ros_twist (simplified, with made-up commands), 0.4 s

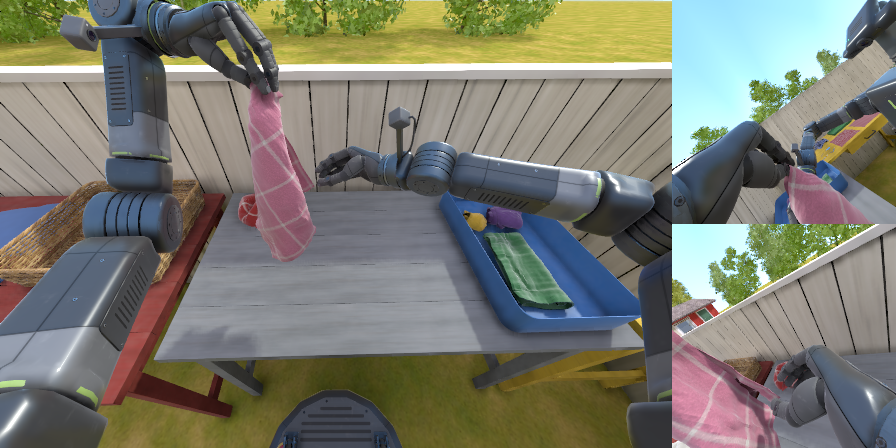R 518 29 1106, -8 90 -42, 100 9 0, 26, tips 15 26 124, 21 67 126, 4 67 125, -13 68 122, -28 70 109. L 471 106 1291, -21 -67 -71, 22 68 -70, 0, tips 12 -45 124, 22 -49 125, 6 -52 128, -12 -47 122, -27 -49 110. Base. Head 0 43. Camera 97 0 1382, 70 0 -71, 0 -100 0

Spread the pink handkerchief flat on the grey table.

right_twist: {linear: {x: -0.006, y: 0.046, z: -0.019}, angular: {x: 0.00, y: 0.00, z: 0.00}}
right_gripper: {position: 0.026}
right_thumb: {thumb_x: 0.000, thumb_y: 0.000, thumb_z: 0.000}
right_index: {index_x: 0.000, index_y: 0.000, index_z: 0.000}
right_middle: {middle_x: 0.000, middle_y: 0.000, middle_z: 0.000}
right_ring: {ring_x: 0.000, ring_y: 0.000, ring_z: 0.000}
right_little: {little_x: 0.000, little_y: 0.000, little_z: 0.000}
left_twist: {linear: {x: 0.000, y: 0.000, z: 0.000}, angular: {x: 0.00, y: 0.00, z: 0.00}}
left_gripper: {position: 0.000}
left_thumb: {thumb_x: 0.000, thumb_y: 0.000, thumb_z: 0.000}
left_index: {index_x: 0.000, index_y: 0.000, index_z: 0.000}
left_middle: {middle_x: 0.000, middle_y: 0.000, middle_z: 0.000}
left_ring: {ring_x: 0.000, ring_y: 0.000, ring_z: 0.000}
left_little: {little_x: 0.000, little_y: 0.000, little_z: 0.000}
cmd_vel: {linear: {x: 0.000, y: 0.000}, angular: {z: 0.000}}
head: {pan: 0.00, tilt: 0.00}
